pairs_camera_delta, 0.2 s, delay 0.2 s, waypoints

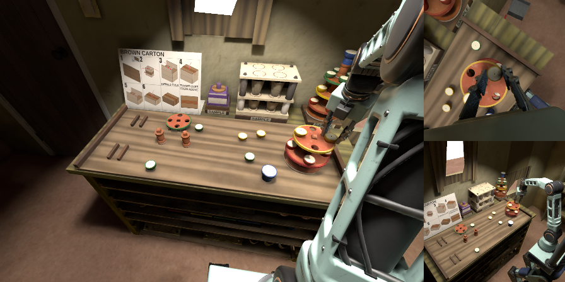R 416 -23 635, 20 56 80, 65 53 -54, 39. Base. Head 8 45. Camera 606, 0 -71 -71

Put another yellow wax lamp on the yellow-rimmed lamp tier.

position x=+0 y=+0 z=+0 rotation rx=-0.3 ry=-0.2 rz=-0.4 grip=+12 | base forward=+0 left=+0 turn_left=+0.0 | head pan=+0.7 tilt=+1.0
